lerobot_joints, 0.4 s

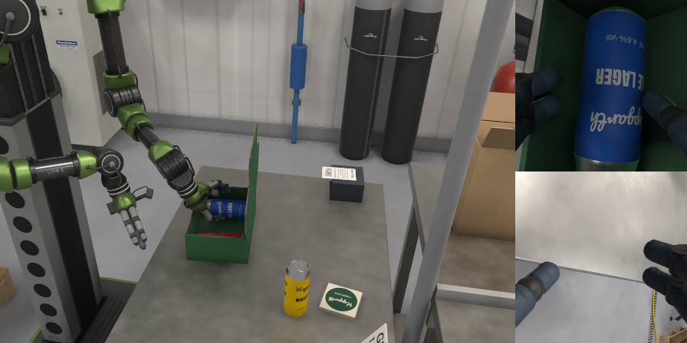R joints -44 -34 116 -14 -73 103, 301 -198 96, 56 -57 -60, 23 -59 77, 64, tips 0 -41 146, 12 40 146, -12 40 147. L joints -43 -2 84 -21 -65 121, 464 65 64, 52 63 -57, 7 -70 -71, 64, tips 0 41 145, 12 -40 147, -12 -40 146. Torso joints 738. Base. Camera 797 -1140 943, -16 84 -52, 98 19 1
{"right_j1.pos": -44.5, "right_j2.pos": -34.1, "right_j3.pos": 116.5, "right_j4.pos": -14.3, "right_j5.pos": -73.3, "right_j6.pos": 102.7, "right_grip.pos": 51, "right_thumb_x.pos": 0.0, "right_thumb_y.pos": -41.3, "right_thumb_z.pos": 145.6, "right_index_x.pos": 11.5, "right_index_y.pos": 40.0, "right_index_z.pos": 146.2, "right_middle_x.pos": -11.5, "right_middle_y.pos": 39.7, "right_middle_z.pos": 146.6, "left_j1.pos": -43.5, "left_j2.pos": -2.0, "left_j3.pos": 84.5, "left_j4.pos": -21.4, "left_j5.pos": -65.4, "left_j6.pos": 120.7, "left_grip.pos": 51, "left_thumb_x.pos": 0.0, "left_thumb_y.pos": 41.1, "left_thumb_z.pos": 145.0, "left_index_x.pos": 11.5, "left_index_y.pos": -39.7, "left_index_z.pos": 146.5, "left_middle_x.pos": -11.5, "left_middle_y.pos": -39.9, "left_middle_z.pos": 146.5, "t1.pos": 737.7, "forward.pos": 0.0, "left.pos": 0.0, "turn_left.pos": 0.0}

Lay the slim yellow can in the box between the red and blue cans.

{"right_j1.pos": -44.5, "right_j2.pos": -34.2, "right_j3.pos": 116.5, "right_j4.pos": -14.3, "right_j5.pos": -73.3, "right_j6.pos": 102.7, "right_grip.pos": 51, "right_thumb_x.pos": 0.0, "right_thumb_y.pos": -41.1, "right_thumb_z.pos": 145.6, "right_index_x.pos": 11.5, "right_index_y.pos": 40.7, "right_index_z.pos": 146.2, "right_middle_x.pos": -11.5, "right_middle_y.pos": 40.0, "right_middle_z.pos": 146.7, "left_j1.pos": -46.7, "left_j2.pos": -2.7, "left_j3.pos": 90.2, "left_j4.pos": -21.6, "left_j5.pos": -71.2, "left_j6.pos": 122.0, "left_grip.pos": 51, "left_thumb_x.pos": 0.0, "left_thumb_y.pos": 41.4, "left_thumb_z.pos": 145.1, "left_index_x.pos": 11.5, "left_index_y.pos": -40.5, "left_index_z.pos": 146.5, "left_middle_x.pos": -11.5, "left_middle_y.pos": -40.0, "left_middle_z.pos": 146.5, "t1.pos": 737.7, "forward.pos": 0.0, "left.pos": 0.0, "turn_left.pos": 0.0}
